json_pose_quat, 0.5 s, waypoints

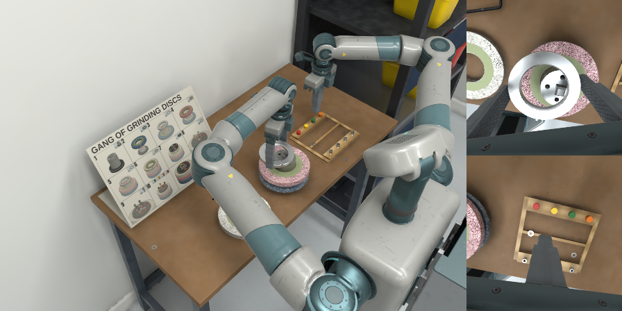R 533 -456 148, 0 0 -100, 0 -100 0, 0. L 516 -199 142, 0 1 -100, 27 -96 -1, 115. Base. Camera -75 694 1275, 45 -51 -73, -77 -64 -2
{"right": {"position": [0.533, -0.456, 0.148], "rotation": [0.000, -1.000, -0.001, 0.000], "gripper": 0.000}, "left": {"position": [0.516, -0.199, 0.142], "rotation": [0.005, -0.991, -0.135, 0.000], "gripper": 0.115}, "base": [0.000, 0.000, 0.000]}

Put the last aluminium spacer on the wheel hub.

{"left": {"position": [0.503, -0.231, 0.122], "rotation": [0.001, -0.991, -0.135, -0.002], "gripper": 0.105}}
